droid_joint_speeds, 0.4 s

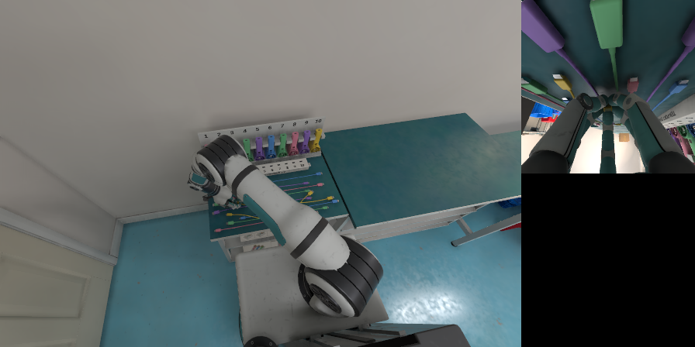R joints -37 75 76 -28 58 121, 505 204 26, -9 -57 -82, 48 -74 47, 10, tips 0 -12 148, 12 -4 148, 8 11 148, -8 10 147, -15 -4 148. Torso joints 851. Base. Head -10 56. Camera 13 177 985, 55 -10 -83, -17 -99 0

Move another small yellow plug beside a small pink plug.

[0.00, -0.07, 0.06, 0.00, 0.01, -0.01, 0.81, 0.000, -0.028, -0.002, 0.025, -0.009, -0.002, 0.017, 0.021, -0.002, -0.019, 0.027, 0.002, -0.026, -0.010, -0.002, 0.000, 0.000, 0.000, 0.000, 0.00, 0.00]
